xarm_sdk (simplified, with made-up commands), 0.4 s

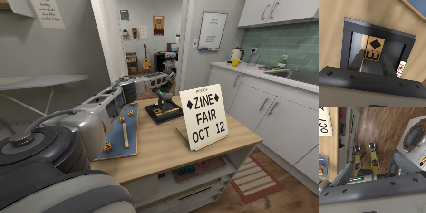R 300 -163 430, 0 0 -100, 0 -100 0, 110. L 519 465 43, -19 6 -98, 30 95 0, 45. Base. Head 45 32. Camera 104 63 414, 60 60 -52, 71 -71 0
right.set_servo_cartesian([300.3, -162.8, 429.6, 180.0, 0.0, 0.0])
right.set_gripper_position(850)
left.set_servo_cartesian([518.9, 465.4, 43.1, 179.9, -11.7, 162.7])
left.set_gripper_position(345)
base.move(0.0, 0.0, 0.0)
head.move(45.0, 31.6)

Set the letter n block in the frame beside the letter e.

right.set_servo_cartesian([300.2, -162.8, 429.6, 180.0, 0.0, 0.0])
left.set_servo_cartesian([489.2, 500.2, 66.9, 179.8, -10.1, 160.8])
head.move(44.9, 31.6)
